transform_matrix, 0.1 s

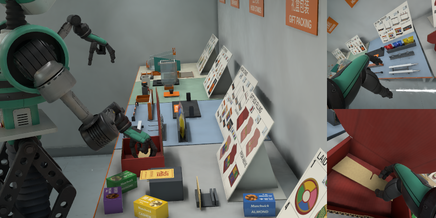R 412 31 42, 0 0 -100, 87 -50 0, 38, tips 15 23 124, 24 74 126, 6 77 125, -10 42 57, -22 41 52. L 417 478 368, -1 -1 -100, -100 0 1, 95, tips 15 9 124, 24 -99 125, 6 -103 125, -10 -40 66, -22 -39 60. Base. Camera -198 -1546 697, 40 88 -26, 90 -43 -6
right matrix: 0.495 0.869 0.002 0.412 0.869 -0.495 -0.004 0.031 -0.002 0.004 -1.000 0.042; gripper: 0.038; thumb: 0.015 0.023 0.124; index: 0.024 0.074 0.126; middle: 0.006 0.077 0.125; ring: -0.010 0.042 0.057; little: -0.022 0.041 0.052
left matrix: 0.000 -1.000 -0.007 0.417 -1.000 0.000 -0.005 0.478 0.005 0.007 -1.000 0.368; gripper: 0.095; thumb: 0.015 0.009 0.124; index: 0.024 -0.099 0.125; middle: 0.006 -0.103 0.125; ring: -0.010 -0.040 0.066; little: -0.022 -0.039 0.060
base: 0.000 0.000 0.000

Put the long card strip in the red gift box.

right matrix: 0.495 0.869 0.002 0.412 0.869 -0.495 -0.004 0.031 -0.002 0.004 -1.000 0.056; gripper: 0.023; thumb: 0.016 0.026 0.123; index: 0.023 0.071 0.125; little: -0.021 0.041 0.053
left gripper: 0.074; thumb: 0.015 -0.003 0.124; index: 0.024 -0.087 0.125; middle: 0.006 -0.090 0.125; ring: -0.010 -0.040 0.067; little: -0.021 -0.040 0.059
